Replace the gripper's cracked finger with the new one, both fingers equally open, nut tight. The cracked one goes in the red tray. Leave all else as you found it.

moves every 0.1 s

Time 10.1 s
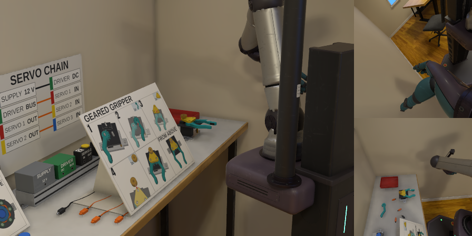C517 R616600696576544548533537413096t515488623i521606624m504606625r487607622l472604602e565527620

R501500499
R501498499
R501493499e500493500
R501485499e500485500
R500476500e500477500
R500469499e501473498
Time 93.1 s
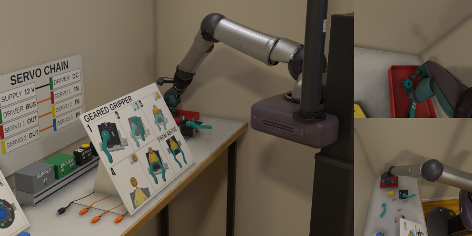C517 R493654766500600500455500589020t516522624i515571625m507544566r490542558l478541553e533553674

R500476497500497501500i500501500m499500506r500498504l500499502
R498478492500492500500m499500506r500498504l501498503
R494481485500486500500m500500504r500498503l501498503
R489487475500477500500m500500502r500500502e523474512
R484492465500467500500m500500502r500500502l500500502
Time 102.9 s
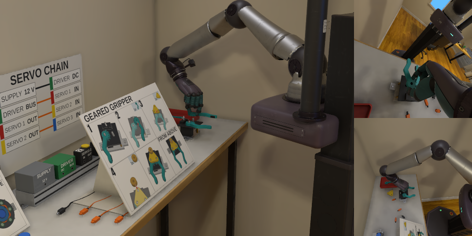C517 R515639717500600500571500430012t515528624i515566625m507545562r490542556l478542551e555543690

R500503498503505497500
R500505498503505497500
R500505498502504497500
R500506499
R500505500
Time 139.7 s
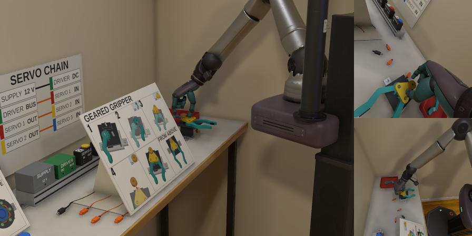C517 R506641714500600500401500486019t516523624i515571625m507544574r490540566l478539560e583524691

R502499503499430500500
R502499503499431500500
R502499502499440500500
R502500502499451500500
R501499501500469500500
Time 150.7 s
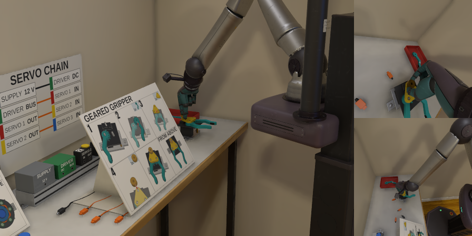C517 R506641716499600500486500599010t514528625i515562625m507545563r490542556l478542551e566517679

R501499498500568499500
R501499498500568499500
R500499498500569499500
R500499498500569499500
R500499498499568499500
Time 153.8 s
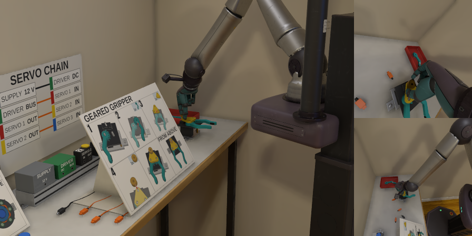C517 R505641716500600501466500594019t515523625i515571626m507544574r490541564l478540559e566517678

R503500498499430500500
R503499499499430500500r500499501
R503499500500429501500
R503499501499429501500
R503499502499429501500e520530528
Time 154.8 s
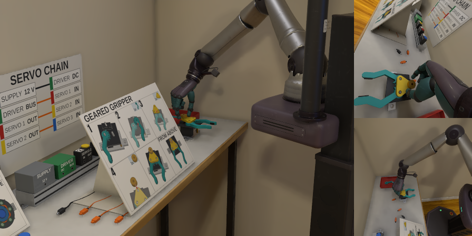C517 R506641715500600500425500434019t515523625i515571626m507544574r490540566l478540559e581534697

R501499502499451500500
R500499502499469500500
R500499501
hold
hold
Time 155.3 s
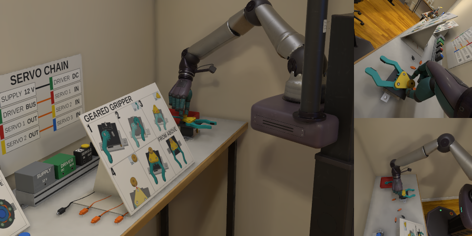C517 R506641715500600500461500408019t515523625i515571626m507544574r490540566l478540559e573542698

hold
hold
Rt500505500i500494500
hold
Rt500505500i500494500
Rt500505500i500494500
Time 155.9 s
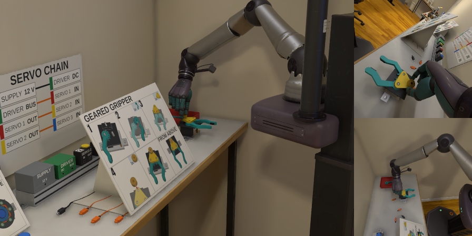C517 R506641715500600499461500408012t515528625i515565626m507544574r490540566l478540559e573542698

Rt500505500i501494500
Rt500503499i501495499
Rt501510497i502489496m500500498r500501498l501500498
Rt501516495i502484494m500500497r500500497
R501500500501506500500t501517495i502483494m500500497l501500497
R501499500501517500500t501518494i503482494m500500497r500500497
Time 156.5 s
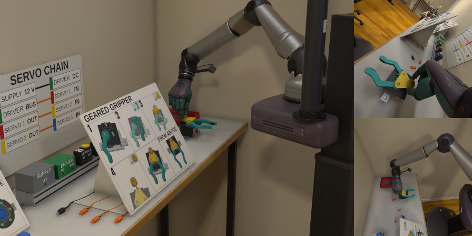C517 R506641715500600500459500409009t515529624i515563625m507544571r491540563l479540557e573542698

R501499499500533500500m500500497r500500497l500500498
R501499499500548500500m500500497l500500498
R501499499500559500500m500500497r500500497l500500498
R501499499500565500500
R501499499500568500500t504518495i502483494m500500497r500500497l500501498
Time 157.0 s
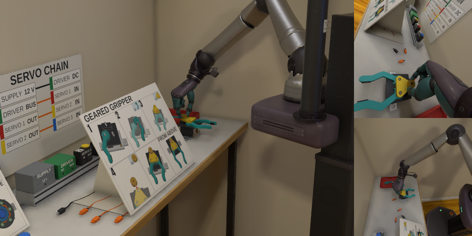C517 R506641715500600499410500457009t513529624i516562625m507544567r491540559l479540554e583532696

R501499500501569500500
R501499500501569500500m500500497r499501498l500501498
R502499499501568500500
R502499499501568500500e474476474
R502499499501568500500m500501498r500501499l500501499
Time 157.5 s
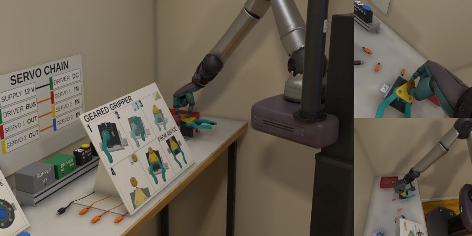C517 R506641715500600499412500547009t514529624i516562625m507544564r490541557l478541552e582520687

R501499499501568499500
R501499499501568499500e447492469
R501499499501568499500r500502499
R501499499501568499500
R501499498501568499500
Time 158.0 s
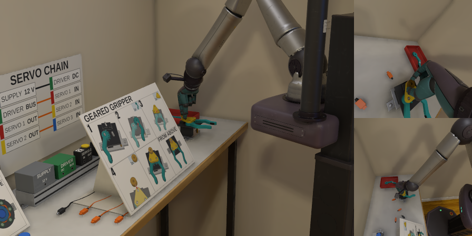C517 R506641716499600500486500599010t515529625i516562625m507545562r490543556l478542551e564517677

R501499498500569499500
R500499498500569499500
R500499498500568499500
R500499498500568499500
R499499498499568499500
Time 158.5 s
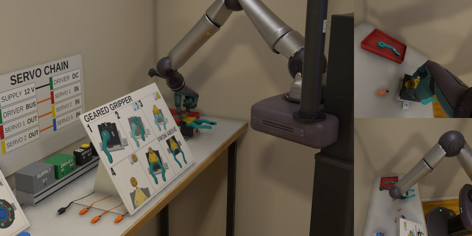C517 R506641715500600501572500569010t515529625i516562625m507545562r490543556l478542551e551527677

R499500499499568500500
R499500499499568500500t503519494i502484495
R500499499500563500500
R500499499500554500500
R500499500500539500500
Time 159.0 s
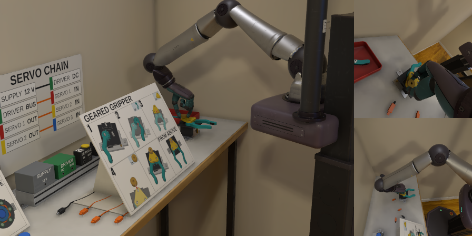C517 R506641715500600501600500490009t515529624i515563626m507545562r490543556l478542551e545542682

R500499500500523500500
hold
hold
hold
hold
R501500500500493501500t501509498i501491498
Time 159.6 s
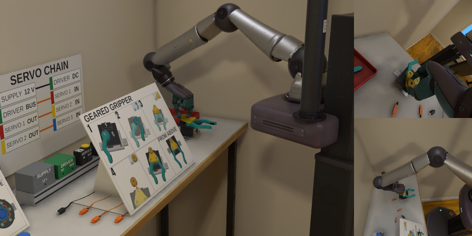C517 R506641715501600500597499476009t515530624i515563626m507545562r490543556l478542551e545546684

R501500500500485501500t500499500i500499500
R501500500500470501500t500498500i500502500
R501500500500457500500t500496500i500504500
R501500500500444500500t499493500i500508499m500500502r500499502l500499501
R501500500500436500500m500499507r500496503l500500503e509463485
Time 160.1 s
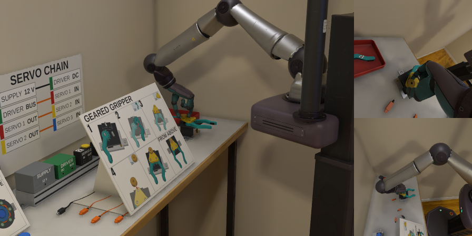C517 R506641715500600500599500517016t515525624i515567626m507545563r490543556l478542551e546539681

R501499499500431500500t499498500i500506499m499500507r500498506l500499503
R501499499500429500500m499500506r500499504l501498506
R501498499500429500500t500501500i500499500m500499505r500500503
R501499499500429500500m500500502r500500502l500500503
R501499499500429500500i500497501m500500502r500500502l500500502
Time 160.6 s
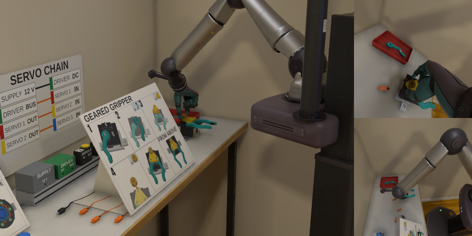C517 R506641716500600500543500590020t515523624i515572625m506544572r490540562l479540558e554524677

R502499498500429500500i500498500m500500502r500500502
R502499498500430500500m500500502r500500502
R502499498499430500500r500500502
R502499498499429500500m500500501r500500502
R503500498499429501500
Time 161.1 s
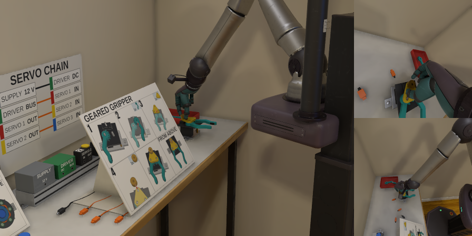C517 R505641715501600501449500586019t515523624i515570625m506544574r490540565l478539559e567516678

R503500498499429501500
R504499500499430501500
R504499502500430501500e539528533
R503499503500430501500e524532529
R502499503499429501500
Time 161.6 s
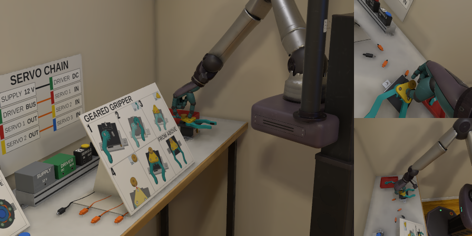C517 R506641714501600500400501506019t515523624i515570625m506544574r490540566l478539559e585523690

R501499503499429501500
R502499503499430501500
R502499503499432501500
R502499502499440500500
R501499502499451500500
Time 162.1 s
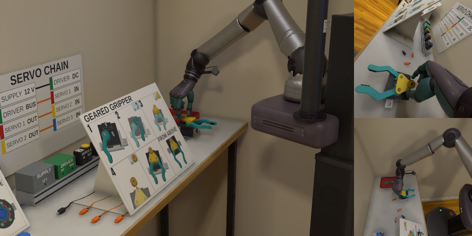C517 R506641715500600500438500422019t515523624i515570625m506544574r490540566l478539559e580538698

R500499501499469499500
R500499501500484500500
hold
hold
hold
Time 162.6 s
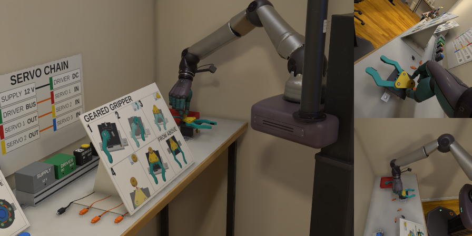C517 R506641715500600500461500408019t515523624i515570625m506544574r490540566l478539559e575543699

hold
Rt500505500i500496500
hold
Rt500505500i500496500
Rt500505500i500496500
Ri500496500
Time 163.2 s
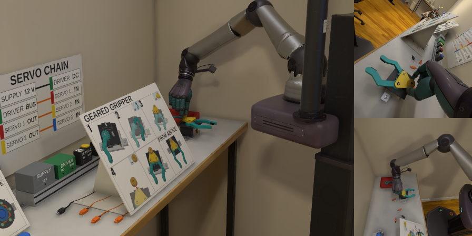C517 R506641715500600500461500408011t515529625i515566625m506544574r490540566l478539559e575543699

Rt500499500i500495500
Rt500504499i500497499
Rt501511497i502491497m500500498r500500498l501500499
Rt502518495i503486495m500500497r500500497l501500497
Rt502518494i503485495m500500497
R501499499500506500500i502485495m500500497r500500497
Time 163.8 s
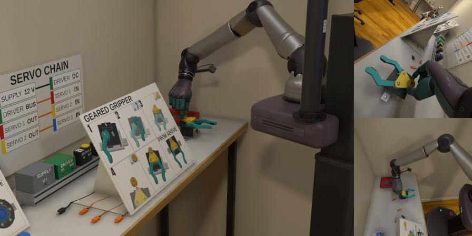C517 R506641715500600500461500408008t515530624i516564625m507544571r490540563l479540556e575543699

R501499499500517500500m500500497r500500497l500500498
R501499499500533500500m500500497l500500498
R500499499500549500500m500500497r500500497l500500498e525470493
R500499499500560500500m500500497l500501498
R500499499500566500500m500500497r500501497l500501498
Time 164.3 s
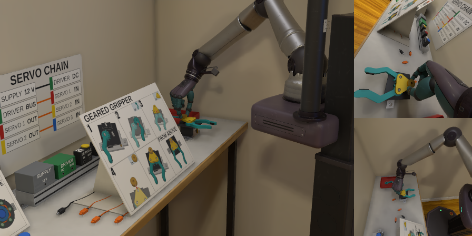C517 R506641715500600500419500441009t515530624i516563625m507544566r491540559l479540553e582535698

R501499499500568500500
R501499499500568501500m500500497l500501498
R501499499501568501500t503518495m500501498r499501499
R501499499501569500500
R501499499501569500500
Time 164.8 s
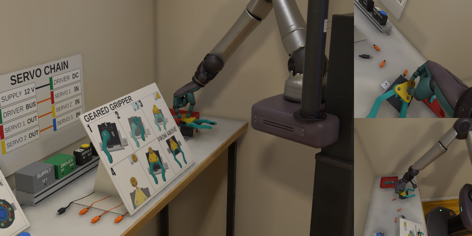C517 R506641715500600499405500530009t514530624i516563625m507545563r490541557l478541551e585522690

R501499499501569500500r500501499e451476463
R501499499501568500500e443482460
R501499500501568499500e442490462
R501499500501568499500
R501499500501569499500
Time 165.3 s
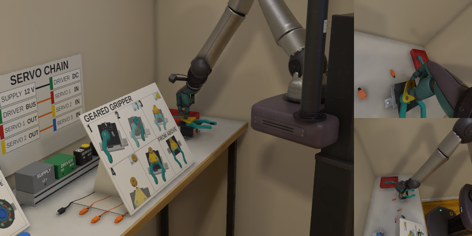C517 R506641716499600500468500595010t514529624i516563625m507545563r490542556l478541551e566515676

R501499499501569499500
R501499499500569499500t505518495i501487496r500501499
R501499498500569499500
R500499498500568499500
R500499499499568499500
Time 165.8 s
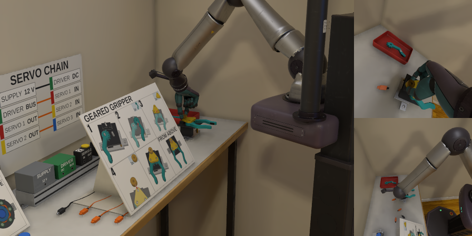C517 R506641715499600501558500582010t515529624i515563625m507545563r490543556l478541551e552523674

R500499499499568499500t504519494
R500499499499569499500
R500499499500569499500
R501499499500564500500
R501499498500555500500t510518494
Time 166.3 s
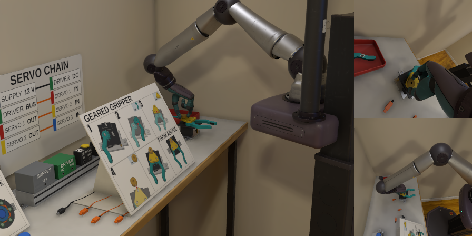C517 R506641715500600501600500504009t511530624i515563625m507545563r490543556l478541551e544539680

R501499500500540500500
hold
hold
R501499501500504501500
hold
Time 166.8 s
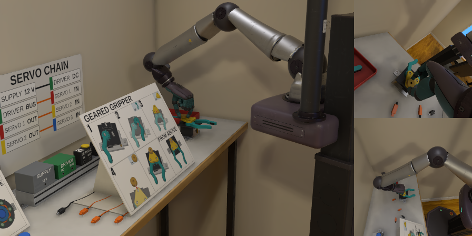C517 R506641715501600500597499477009t512530624i516563625m507545563r490543556l478541551e544545683

R501499501500501501500
Rt508513497i501489497
R501499500500499500500t502504499i500496499
R501499500500498500500t500499500i500501500
R501499500500496500500t500497500i500503500
R501498500500493500500t501495500i500505500
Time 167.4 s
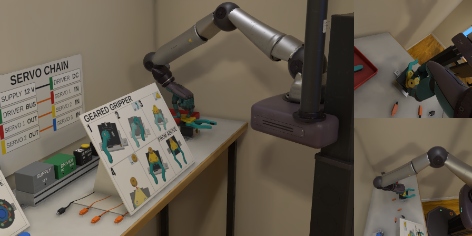C517 R506641715500600500598500479013t512528624i515566625m507545563r490543556l478541551e544544683

R501496500500491500500t502482500i500517500m500499505r500498504l500500503
R501493499500491500500t502474500i500526500m500498507r500499504l500499503
R501489499t502478500i500521500m500498508r500498507l501498506
R502485499m500500506
R503480498500502501500t501496500r500500504l500500503
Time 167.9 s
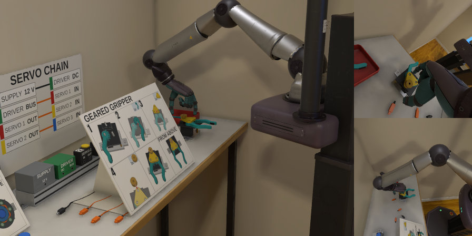C517 R506638715500600500599500488051t514502624i515592626m507543572r490540563l479539557e545541681

R505475496500507500500r500500502l500500502
R509467492500510500500m499500501r500500502l500500502e509478495
R512459489500510500500
R516452485m500500501r500500502
R519448482500504500500
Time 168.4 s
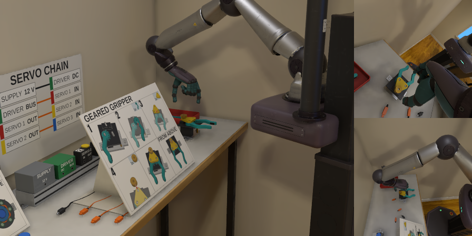C517 R509623711500600500597500478052t515501624i515592625m506543574r490540566l479539559e549532679

R519450483
R517457485
R512469489
R507480493
hold
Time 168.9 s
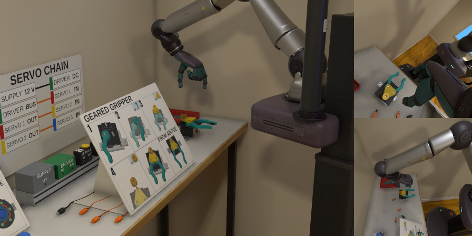C517 R514609706500600501597500477052t515501624i515592625m506543574r490541566l479539559e557519675

hold
hold
hold
hold
hold
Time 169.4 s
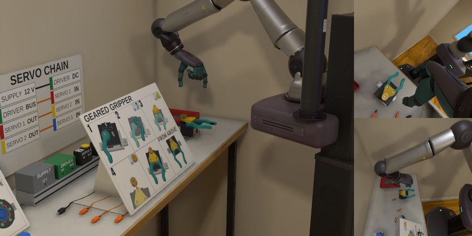C517 R515609706500600500597500477052t515501624i515592625m506543574r490541566l479539559e557519674

hold
hold
hold
hold
hold
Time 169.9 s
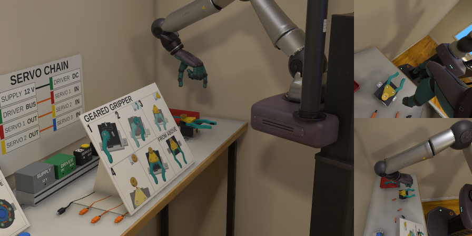C517 R515609706500600500597500476052t515501624i515592625m506543574r490541566l479539559e557519674

done
